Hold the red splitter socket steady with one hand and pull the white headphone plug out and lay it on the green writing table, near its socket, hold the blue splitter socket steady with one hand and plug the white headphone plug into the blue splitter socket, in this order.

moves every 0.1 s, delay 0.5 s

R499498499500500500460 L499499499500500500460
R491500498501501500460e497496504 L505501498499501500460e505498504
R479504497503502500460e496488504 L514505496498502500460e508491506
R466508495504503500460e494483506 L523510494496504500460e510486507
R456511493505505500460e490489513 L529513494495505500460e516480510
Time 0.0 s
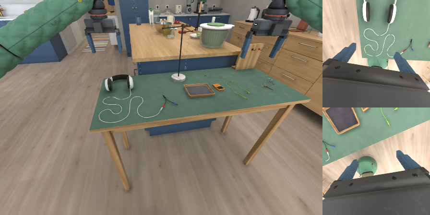C539 R601549391500600500600500503110e677547306 L441550410500600500600500503110e357547332

R451513492506505500464e486498519 L533515495494505500475e519479512
R450514492506505500500e484503523 L534515496494505500500e523477513
R450513491506505500500e482502525 L534515496494505500500e525477513
R450513490506505500500e480502526 L535515496494505500500e528477514
R450513490506505500500e478502528 L534516496494505500500e530479514
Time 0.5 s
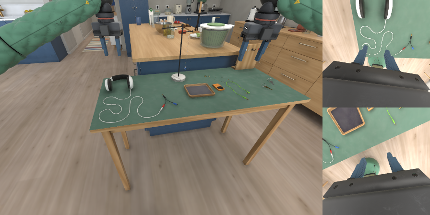C539 R590552390500600504600500499050e676542306 L449554409499600495600501499038e359543333

R450514490506505499500e475502530 L534516496494505500500e532490517
R450515490506505499500e473502530 L532517496494505500500e531504519
R451515491506505500500 L531518497494505500500e534498518
R452516491506505499500 L532519496494505501500e536496517
R453517490506505499500 L532518495494505501500e536505518
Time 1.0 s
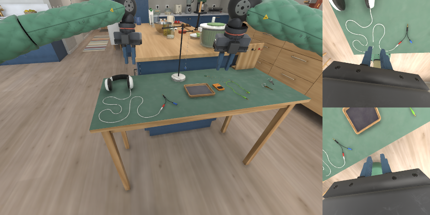C539 R563560385502599515599500489024e669541316 L468563407497599483599501489024e369529338

R453519491506505499500 L530521494494505501500e535515519
R453521492506505499500 L529523495494505501500e534519518
R454523494506505499500 L527524494494506501500e533518516
R456525495506505499500e459506527 L526525492495505501500
R458528496506505498500e459493524 L524527490495505502500
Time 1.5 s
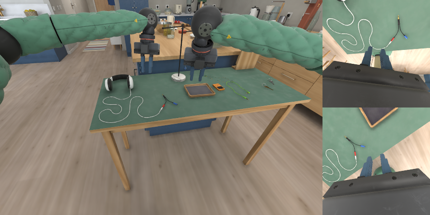C539 R537570380506596526598499480024e654540332 L486574406494596472598500480024e385524346

R463532499506505498500e460496522 L520529489494505502500e530509510
R471535504505505498500e466510519 L514529487494505502500e525504507
R481536508504504499500 L507526487496505502500e516513506
R490532509504504499500 L503524488496504501500e510517505
R498522509503503499500 L499517491497502501500
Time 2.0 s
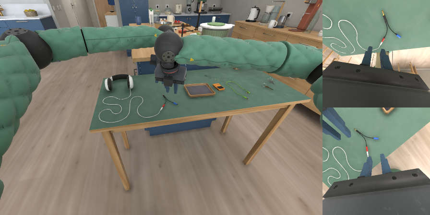C539 R512583377511593536595500470024e632541347 L502587403488592462595500470024e401530354

R500513505502501499500 L498509493
R500504501 L499502496500501500500
hold
L499499499
hold
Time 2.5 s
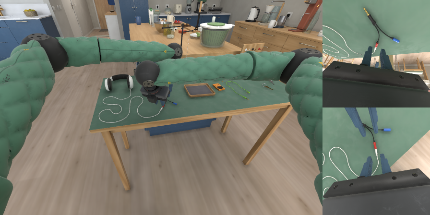C539 R501601380518589542592499462024e616544356 L508602397482587455593500462024e410534357

hold
hold
R499497498 L499497498
hold
hold
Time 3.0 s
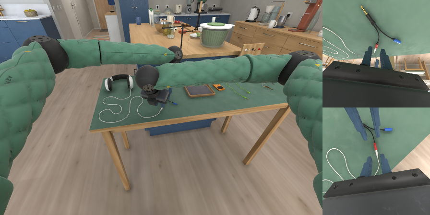C539 R501604382519588543592499461024e616546356 L507604396481587454592500461024e410536357

hold
R503508506 L497507492
R506516512 L495515485499500500500
R505518511 L496517486
R502514505501500501500 L498513493500499500500
R500509501 L499508496
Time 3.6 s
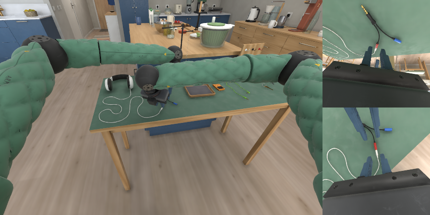C539 R501604381519588543592499461024e616546356 L507604396481587454592500461024e410535357

R500503500 L499503498
L499500499
hold
hold
R499499499500500500493 L499499499500500500493
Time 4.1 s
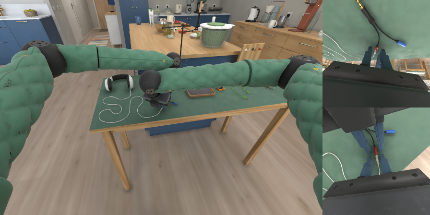C539 R503612386518588543592500461024e618550355 L506611391481586453592500461024e407539357

R499498499500500500476 L499499499500500500476
hold
L500499499
hold
hold
R498498496
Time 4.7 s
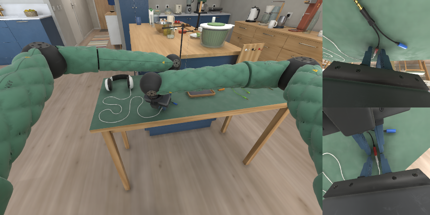C539 R503613386518588543592500461019e618550356 L506612391481586453592500462023e407540357

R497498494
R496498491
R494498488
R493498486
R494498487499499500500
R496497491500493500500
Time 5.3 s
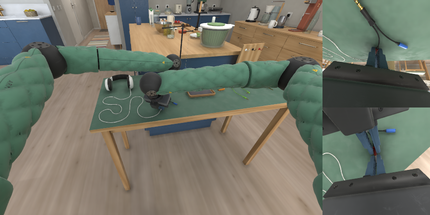C539 R503612386518588544592500461005e618550356 L505612391480586453592500461008e407540357

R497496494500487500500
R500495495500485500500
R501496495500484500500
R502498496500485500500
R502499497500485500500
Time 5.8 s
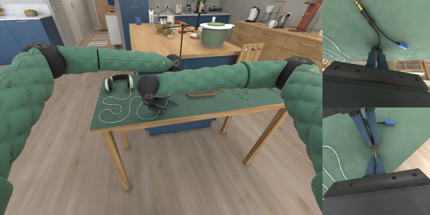C539 R501612380517588544593500463005e616550356 L506612391481586453592500462008e407540357

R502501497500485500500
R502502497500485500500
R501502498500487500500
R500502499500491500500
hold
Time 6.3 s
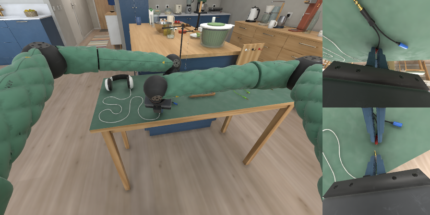C539 R501611378504588547600500490005e623549353 L506612391481586453592500462008e407540357

hold
R499500499500500500519 L499499499500500500516
hold
hold
hold
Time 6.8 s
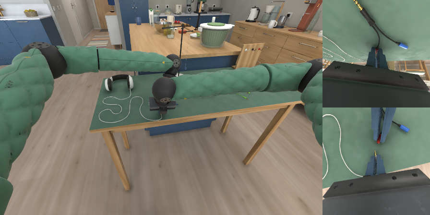C539 R502613378494588547599500513005e630550350 L505612391481586453592500462008e407540357

R500498500 L499497499
R500490498 L500489501
R500482496 L501481502500499500500
R500484496 L502482501500491500500e502495500
R499491497 L503487500500481500500e497497499
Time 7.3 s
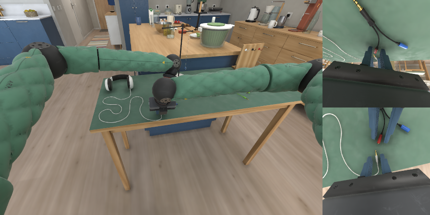C539 R502613378493588547599500514024e630550350 L506612391481586453592500462023e407540357

R499495498 L505489501501473500500
R499495497 L507488502501468500500
R500494496 L509489503500467500500
R500494496 L511490504500466499500e489501497
R500495496 L513493506500466499500e488501496
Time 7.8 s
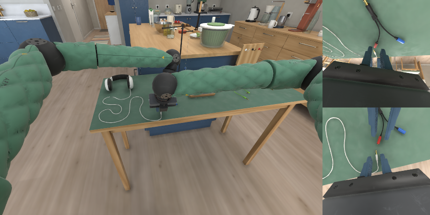C539 R502608377493588547599501513024e630547349 L506607392483586452594500467024e407537357

R500496495 L512496508500467500500e489501496
R500496495 L511501508500466500500e489501496
R500496495 L510504507500467500500e489501496
R499497495 L507504506501473499500
R499498496 L505504503501481499500
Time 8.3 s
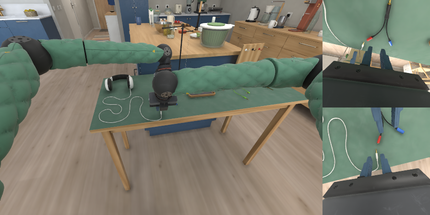C539 R503605376493588547599500513024e631546349 L511602394512586451597501524024e398535354

L501502501500490500500
L500500499500497500500
hold
hold
R499508506500502499500 L507508495
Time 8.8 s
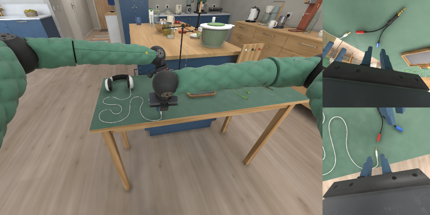C539 R503604373493588547599500513024e631545349 L517603398538587468564501577024e391533350

R498517512500505499500 L513517491501501500500
R499519511500505500500 L511519492
R500515505500504500500 L505514496500501499500
R500508500 L502507498
R499503499500501500500 L500503498e506505503
Re497501501 Le505502502
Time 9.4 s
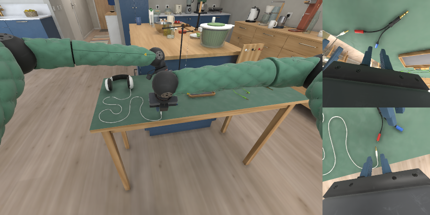C539 R503605375494588547599500512024e630546349 L519605398540587470559501581024e390533350

hold
hold
R499500499500500499476 L500500499500500500476
hold
R499500499500500500500
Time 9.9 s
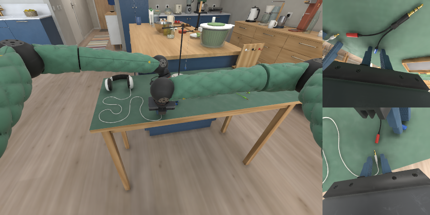C539 R503613377497589546600500506024e628550350 L522612396540586469560500580024e392536351

hold
R501500500
hold
R503498500500497500500
R508494501500493500500
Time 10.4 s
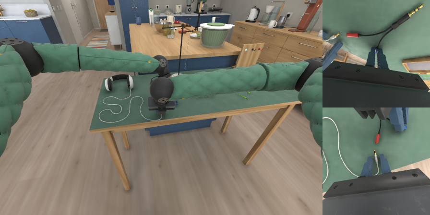C539 R502612378498588547600499506012e628549351 L522612396540586469560500580008e393536352

R514491502500488500500 L500499499
R519491503500484500500
R521493504500482500500
R522495506500481500500
R522497507500481500500e531501476 L499498499
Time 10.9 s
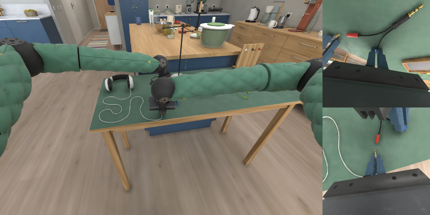C539 R503612378496588546600500509005e629549350 L522612396540586469560500580008e393536352

R522499507500482500500e527500477
R522499508500482500500 L499497499
R521500507500482500500
R521501508500481500500
R521502510500481500500 L499498499
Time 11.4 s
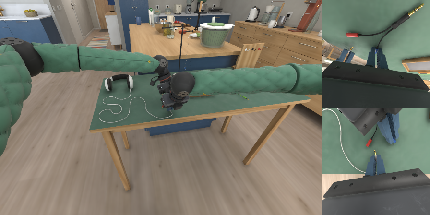C539 R513609380483588544593500537005e646548339 L522612396540586469560500580008e392536352

R517502510500484500500
R511502509500487500500 L499498499
R504501507500492500500 L499498499
R499499504
R497499501
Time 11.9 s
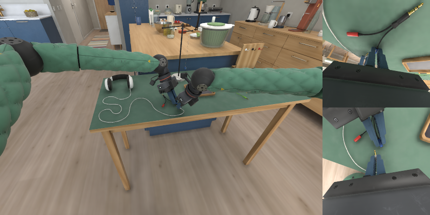C539 R526610386468588534572500569005e660548326 L522611396540586469560500580008e392536352

hold
hold
hold
hold
R498499499
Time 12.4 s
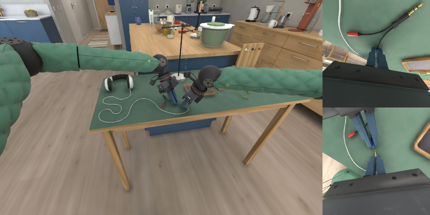C539 R530611390463588528560500580005e664550322 L522611396540586469560500580008e392536351

R497499500
R496498501
R496498501
R496499501
hold
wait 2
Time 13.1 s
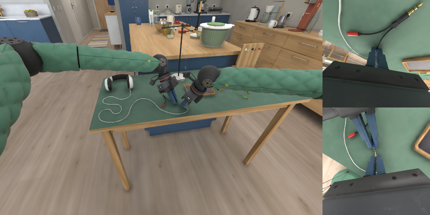C539 R529611390463588528560500580005e664550323 L522611396540586469560500580008e392536351

R496498501 L500498498
R494499503 L501498498
R493499504
R493499504 L502498497
R493498504501499500500 L503498496
R494499503 L504498495
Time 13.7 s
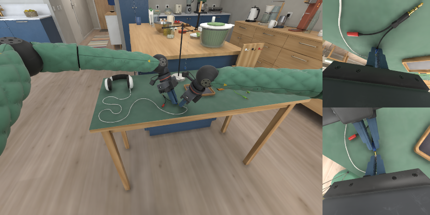C539 R528611391463588528560500580005e663550324 L522611396540586469560500580008e392535351

R495499502
hold
R498499500 L502500496
R499500498e499501501 L501501498
R500500498 L499501499
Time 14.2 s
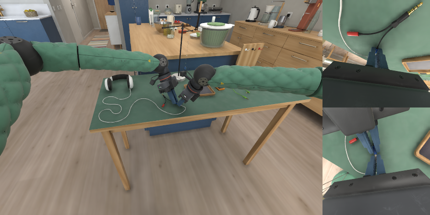C539 R526611392463589528560500580005e661549326 L522611396540587470560500580008e392535351

R500499498
hold
R501498498
L498498500
R500498498
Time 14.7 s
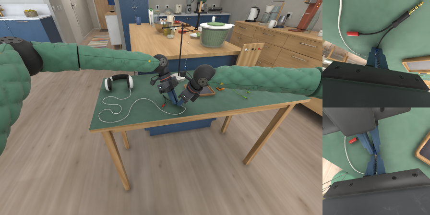C539 R526611392463589528560500580005e661549326 L522611396540587470560500580008e392535352

hold
L498499500
R499499499499500499519 L498500500501500500516
hold
R499498499500500500500
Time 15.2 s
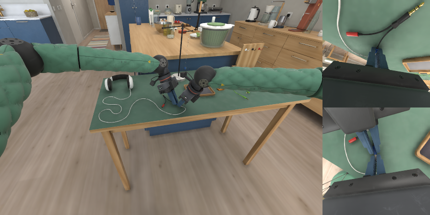C539 R526612392463588528560500580005e661549325 L522612396540586469560500580008e392536352

hold
R500497499 L499497499
R500489499 L499489499
R501477498500500500526 L497477500500500500526
R504462494 L493463504
R508453491 L489452507e500482497
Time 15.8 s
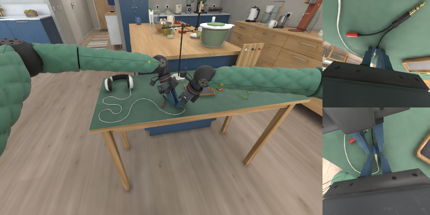C539 R526612392463589528560500580024e661549326 L522612396540586470561500580023e392536351

R509454491 L488454507
R508464493 L490464506
R503481497 L495482503
R500493499
Re497499503
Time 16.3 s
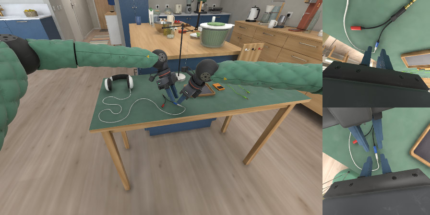C539 R527603391463589528560500580030e662546324 L520603397540586470561500580036e390532350

L499498499
hold
hold
hold
hold
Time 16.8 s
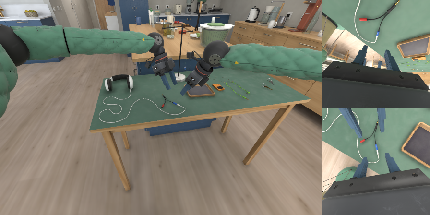C539 R531588389463589528560500580050e665541320 L517589400540586470560500580050e389526348

hold
hold
hold
hold
hold
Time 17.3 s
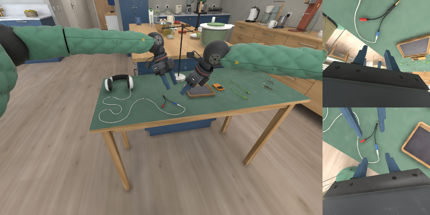C539 R531588389463589528560500580050e665540320 L517589400540586470561500580050e388526348

hold
hold
hold
hold
hold
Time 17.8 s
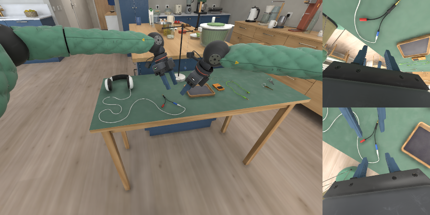C539 R531588389463589528560500580050e665540320 L517589400540586470561500580050e388526348

done
